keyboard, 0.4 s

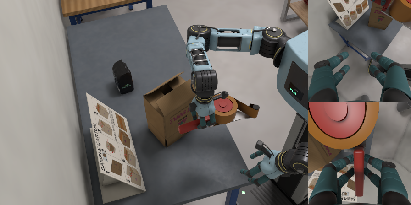R 100 1026 743, -1 100 0, 37 0 -93, 15, tips 18 -17 130, 19 15 131, -19 15 130, -19 -17 130. L 244 1015 542, -46 82 34, 60 0 80, 50, tips 19 33 131, 19 -33 131, -19 -33 131, -19 33 131. Base. Camera 2192, -6 77 63, 100 7 0

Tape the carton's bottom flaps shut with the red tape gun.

R> x14 B -15 -44 1.4
